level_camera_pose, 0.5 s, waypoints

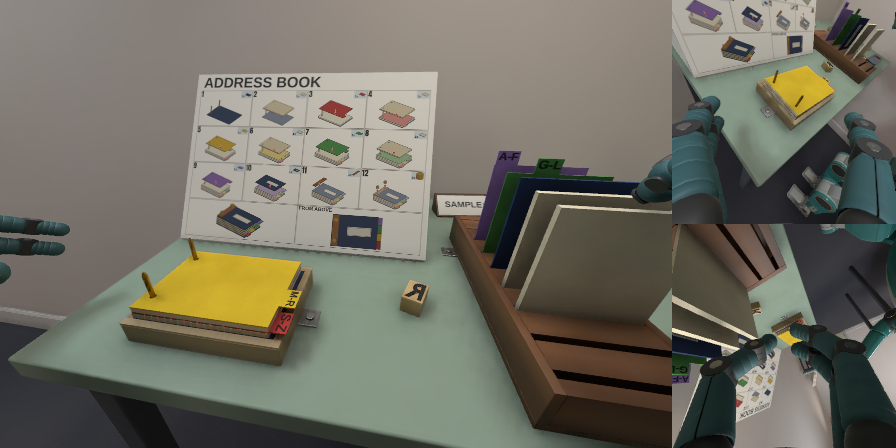R 197 44 140, -63 77 12, -49 -26 -83, 13, tips 0 -16 145, 12 14 146, -12 15 146. L -284 127 198, 79 43 44, 57 -26 -77, 126, tips 0 75 145, 12 -74 147, -12 -74 147. Base. Head 6 27. Camera 233, 0 45 89, 100 0 0
R549511285437577512451474417013t500500500i500500500m500500500 L429532299579543544557474423126t500500500i500500500m500500500 B500500500 E500500

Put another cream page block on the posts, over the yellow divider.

R562513289443579523463501407014
